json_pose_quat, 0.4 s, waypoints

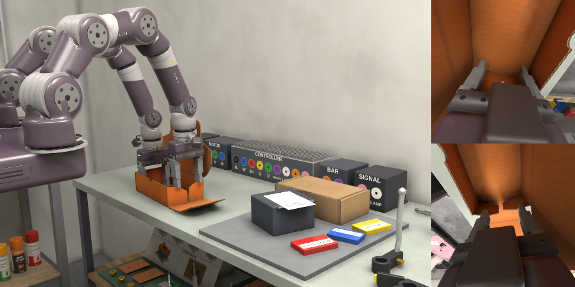R 465 -64 73, 2 1 -100, 100 -1 2, 64. L 460 134 17, 1 0 -100, -100 2 -1, 73. Base. Camera -245 -1219 464, 56 80 -21, 81 -58 -3
{"right": {"position": [0.465, -0.064, 0.073], "rotation": [0.006, 0.711, 0.703, 0.010], "gripper": 0.064}, "left": {"position": [0.460, 0.134, 0.017], "rotation": [0.006, -0.699, 0.715, -0.002], "gripper": 0.073}, "base": [0.000, 0.000, 0.000]}

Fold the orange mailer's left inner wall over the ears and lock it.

{"right": {"position": [0.463, -0.066, 0.059], "rotation": [0.002, 0.712, 0.703, 0.000], "gripper": 0.065}, "left": {"position": [0.461, 0.126, 0.041], "rotation": [0.004, -0.700, 0.714, -0.003]}, "base": [0.000, 0.000, -0.001]}
